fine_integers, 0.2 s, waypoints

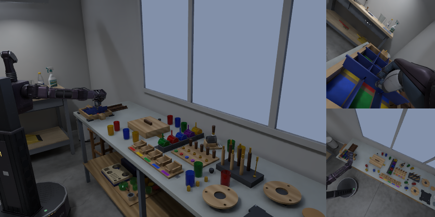R 569 -328 72, 4 11 -99, 64 76 11, 0, tips 12 35 104, 20 44 106, 5 45 105, -8 33 49, -17 30 48. Base. Camera -1254 -1476 732, 91 26 -31, 27 -96 -2
56948,-32842,7194,-10727,-29439,-1882,0,1226,3529,10382,2002,4393,10569,544,4481,10457,-812,3329,4940,-1652,3017,4773,0,0,0

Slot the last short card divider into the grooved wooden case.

57099,-32598,7211,-10717,-29433,-1884,0,1865,7142,7977,1409,2225,9357,339,2708,9297,-827,3339,4888,-1580,3014,4786,4,2,1
